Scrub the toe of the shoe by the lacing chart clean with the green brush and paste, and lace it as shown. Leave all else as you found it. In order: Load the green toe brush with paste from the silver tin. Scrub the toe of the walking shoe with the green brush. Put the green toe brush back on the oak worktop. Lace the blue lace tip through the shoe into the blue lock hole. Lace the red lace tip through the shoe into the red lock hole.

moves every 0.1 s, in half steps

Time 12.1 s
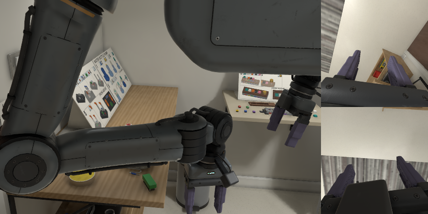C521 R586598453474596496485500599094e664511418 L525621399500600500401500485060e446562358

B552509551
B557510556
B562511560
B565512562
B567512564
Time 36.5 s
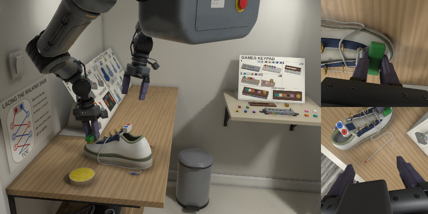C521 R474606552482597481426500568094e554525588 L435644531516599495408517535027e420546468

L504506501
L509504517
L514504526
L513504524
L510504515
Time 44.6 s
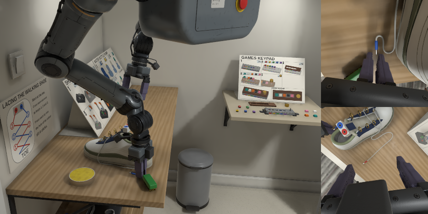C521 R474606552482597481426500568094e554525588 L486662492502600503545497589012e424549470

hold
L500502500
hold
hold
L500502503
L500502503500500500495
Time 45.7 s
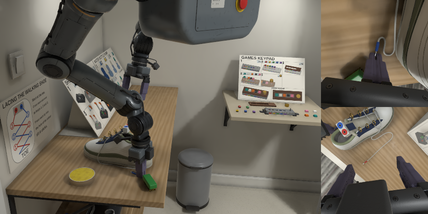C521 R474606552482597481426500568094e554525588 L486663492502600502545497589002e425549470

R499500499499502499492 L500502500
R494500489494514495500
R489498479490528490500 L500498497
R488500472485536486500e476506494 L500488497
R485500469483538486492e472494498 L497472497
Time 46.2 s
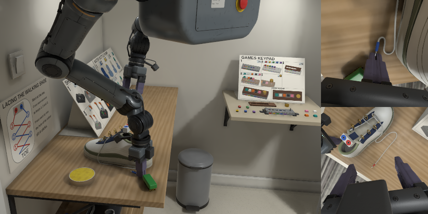C521 R472606548485596477440510580086e551527587 L486662492502600502545497589002e425549470

R484498471483540486500e473496497 L496456499
R484498471483540484492 L493442499503502497500
R486500468483540484500 L487430499508502488500
R482500467483540486492 L480422501512502481500e425446465
R483500468483540486500 L476420505515504476500e419436451
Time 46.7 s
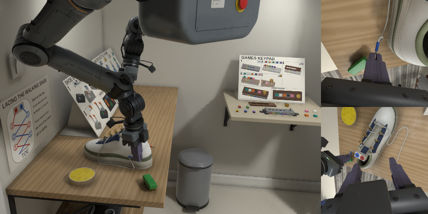C521 R467606539488593465481532593064e545529584 L482642492512599510546486588002e412539465

R483498468483540484492 L476420508516504474500
R483498468483540484500 L473426511518504473500
R483498468483540486492 L472436515520504470500
R485500469483540486500 L472446521520504467500
R485500469483540484492 L470450524522504465500
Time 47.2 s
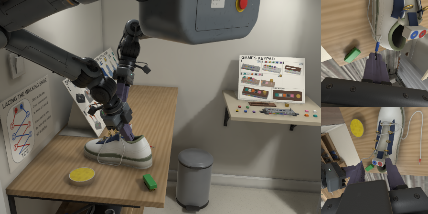C521 R463605530485588455523547585041e543535581 L475624496539589525541459581002e395524444

R485500469483540484500 L468452525523504467500
R483498468483540486492 L467454524523504467500
R485500469483540486500 L468462525523504467500
R484500471483540486492 L470468526523506467500e495488462
R486504474485538486500 L477474522523506467500e499498475
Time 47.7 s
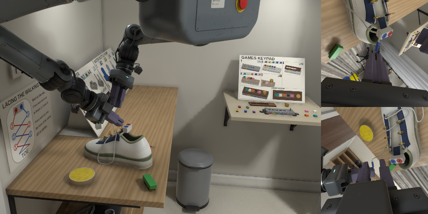C521 R458605521479583448559553560024e543541576 L466613503565565540527431567002e391518427

R489508476487532488492 L479480519523504467500e504510481
R489518473493518493500 L485488516522504468500
R486526474 L485490516519504471500
R491518483 L490492510511502483500
hold
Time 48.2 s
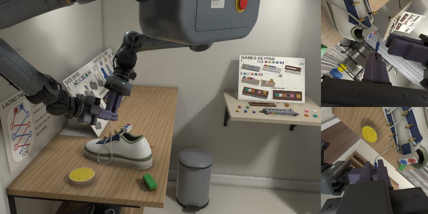C521 R456610516476581447568553551016e542546572 L462610506578542546512417555002e392522425

hold
hold
L500502500500500500500
hold
hold
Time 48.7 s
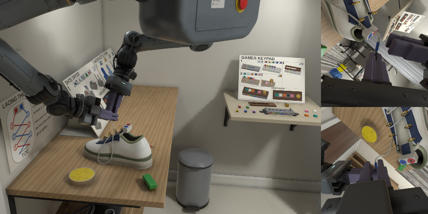C521 R456610516476581447568553551016e542546572 L462610507578542546512417555002e392522425

hold
hold
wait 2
R497510494499504499500
R495520490499508499500
R495524487
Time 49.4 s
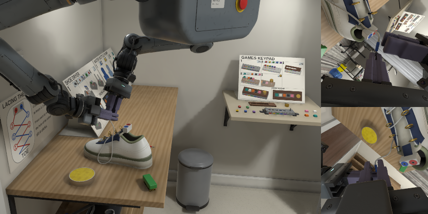C521 R455612514475581447570553548016e542547571 L462610507578542546512417555002e392522425

R497520489
R496510493
hold
hold
R500500500501500499494
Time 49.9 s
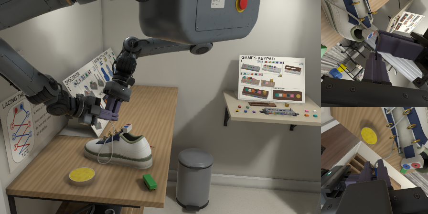C521 R455614513475581447570553548016e542548570 L462610507578542546512417555002e392522425

hold
R500500500500500500494
hold
R500500500500500500497
hold
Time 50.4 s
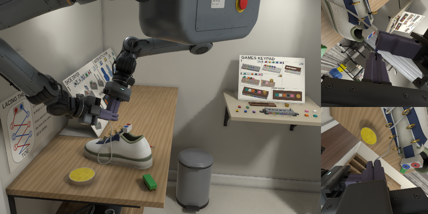C521 R455615513476582447570552548005e542548570 L462610507578542546512417555002e392522425

R500500500500500500497
hold
L500500500500500500510
hold
hold
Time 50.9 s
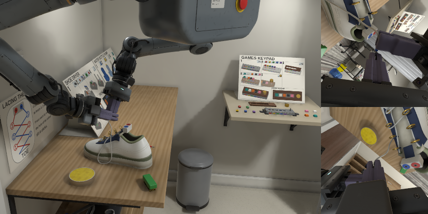C521 R455615513476581447570552548005e542548570 L462610507578542546512417555002e392522425

hold
hold
hold
L499498499
L486494492
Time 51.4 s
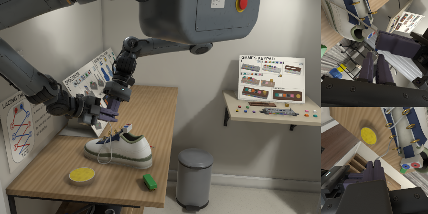C521 R455615513476582447570552548005e542548570 L462610506578542546512417555012e392522425

R499498501 L471492484500498500500
R497486503497502503500 L463506478503488506500
R499472507496502504500 L462522476507478510500
R500460511494502503500 L462536476509472511500
R496448516493502504500 L458540477509470514500
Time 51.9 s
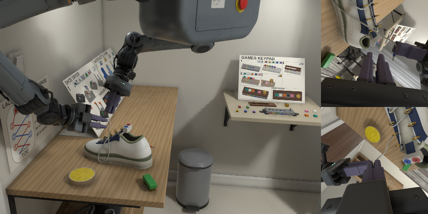C521 R454607515472579445570556545005e544547571 L452615500566544561508415553012e393521414

R485432522492502509500 L457542479509468514500
R478424526490504510500 L460542479509468514500
R473418532488504510500 L464538480507470513500
R470414538486504512500 L470532483507476510500
R475416550488504510500 L481520491506486505500
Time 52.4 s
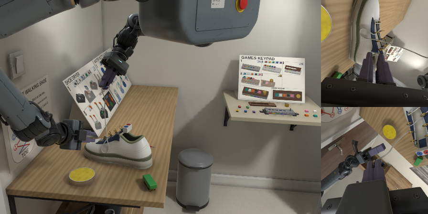C521 R448585524463570439565567536005e546542577 L442625495543545578505412548012e398527404

R485420560488504510500
R494426568489504509500
R501432575489502509500
R505438579489502509500
R508446585490504507500e526458528
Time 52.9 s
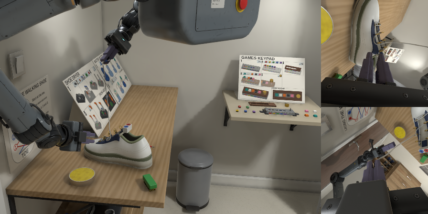C521 R447566544455559433560576527005e550534583 L442625495542545579505412548012e398527403

R513456589493502507500e525446532
R516466594495502506500e521442531 L500500500
R517476593496502504500e515446525
R518482589497502503500e511448521
R518488580e503452517
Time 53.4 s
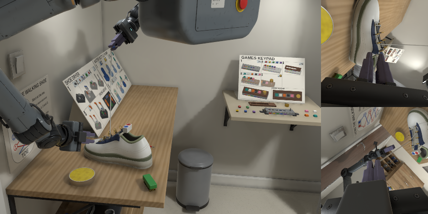C521 R452558570451554432557579522005e555519590 L442625495542545579505412548012e398527403

R515490569499500501500e499454513
R510492553497500503500e496462510
R508494541e497474506
R505496524
hold
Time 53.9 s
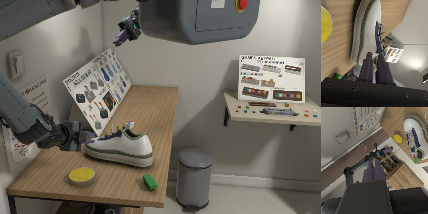C521 R454557581451553431556580521005e555510593 L442625495542545579505412548012e398527403

hold
hold
hold
hold
hold
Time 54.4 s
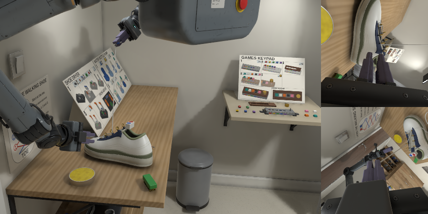C521 R454557580451553431556580521005e555510593 L442625495542545579505412548012e398527403

hold
hold
hold
hold
hold
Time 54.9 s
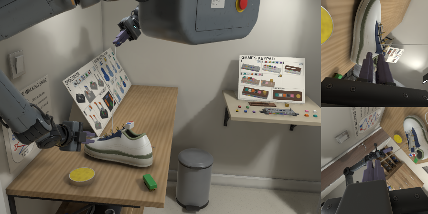C521 R454557580451553431556580521005e555510593 L442625495542545579505412548012e398527403

hold
hold
hold
hold
hold
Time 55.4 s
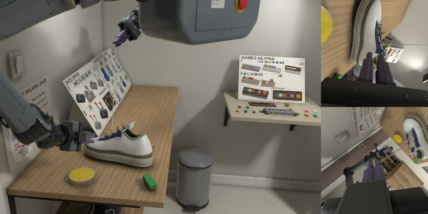C521 R454557580451553431556580521005e555510593 L442625495542545579505412548012e398527403

hold
hold
hold
hold
hold
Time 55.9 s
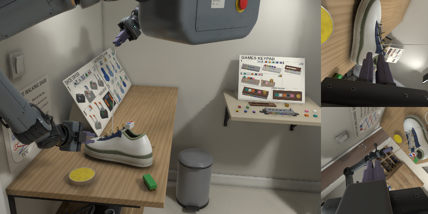C521 R454557580451553431556580521005e555510593 L442625495542545579505412548012e398527403

hold
hold
hold
hold
hold
hold
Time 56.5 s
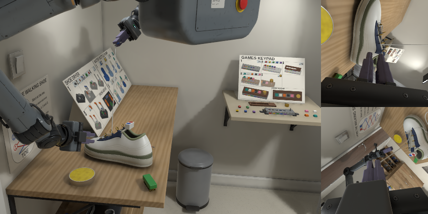C521 R454557580451553431556580521005e555510593 L442625495542545579505412548012e398527403

hold
hold
hold
hold
hold
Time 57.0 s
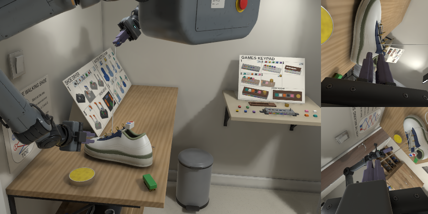C521 R454557580451553431556580521005e555510593 L442625495542545579505412548012e398527403

hold
hold
hold
hold
hold
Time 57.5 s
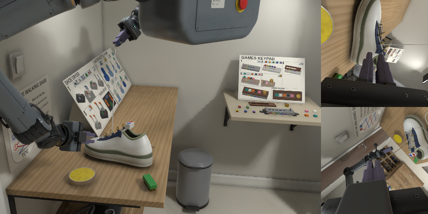C521 R454557580451553431556580521005e555510593 L442625495542545579505412548012e398527403

hold
hold
hold
hold
hold
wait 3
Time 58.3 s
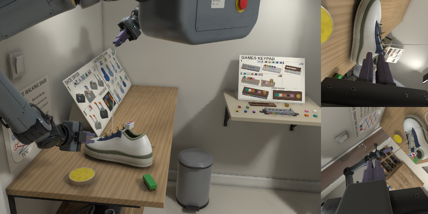C521 R454557580451553431556580521005e555510593 L442625495542545579505412548012e398527403

hold
hold
hold
hold
hold
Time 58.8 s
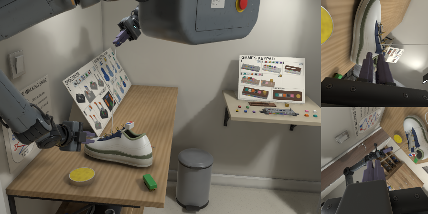C521 R454557580451553431556580521005e555510593 L442625495542545579505412548012e398527403

hold
hold
hold
hold
hold
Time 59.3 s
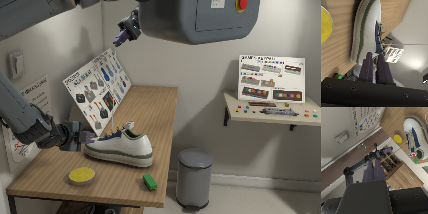C521 R454557580451553431556580521005e555510593 L442625495542545579505412548012e398527403

hold
hold
hold
R495494482500498503500
R490488461499494507500
R486484445499490510500
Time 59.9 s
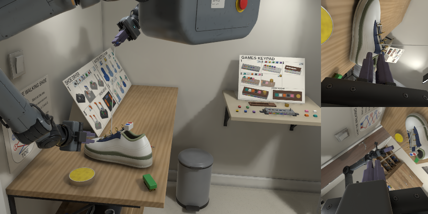C521 R453556576451552430553581523005e555512593 L442625495542545579505412548012e398527403

R484480435499488513500 L500500497
R482478426499486516500 L497500489
R481478419501484517500 L495500476e498490493
R479480414499482516500 L495500470
R476484412499482516500 L493500469
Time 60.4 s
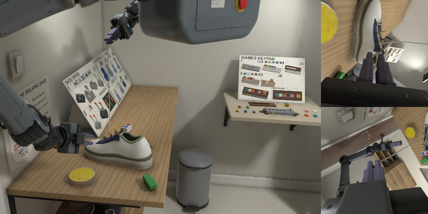C521 R448550555455545423538588529005e553516591 L441625491542545579505412547012e398526402

R475490413499482518500 L495500468
R473492412499482518500 L496500472
R472498413499480518500 L497500486
R472506416501480520500e457516484 L498500496
R472520422501482520500e456516483
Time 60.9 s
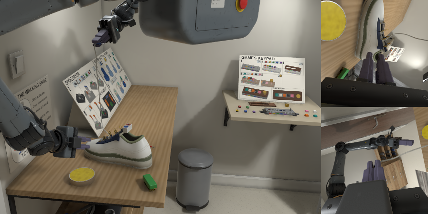C521 R440549531463537415516593534005e543522587 L440625485542545579505412547012e399524398

R472536427499484518500e454520479
R473554439499490510500
R476568450
R480576462
R482578472
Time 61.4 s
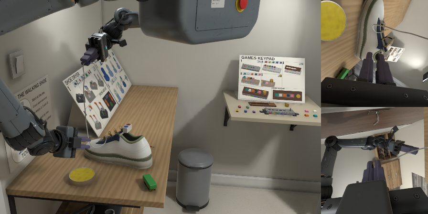C521 R434564515467534412505594534005e533530580 L440625485542545579505412548012e399524398

R482570478
R485558481
R490546485
R494534489
R497518494
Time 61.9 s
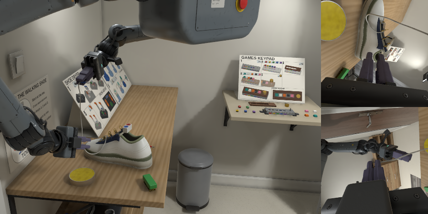C521 R430580510467534412505594534005e527535574 L440625485542545579505412548012e399524398

R499506499
hold
hold
hold
hold
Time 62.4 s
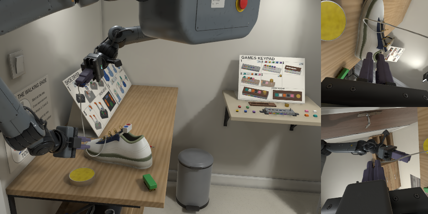C521 R430580510467534412506594534005e527535574 L440625485542545579505412548012e399524398

hold
hold
hold
hold
hold
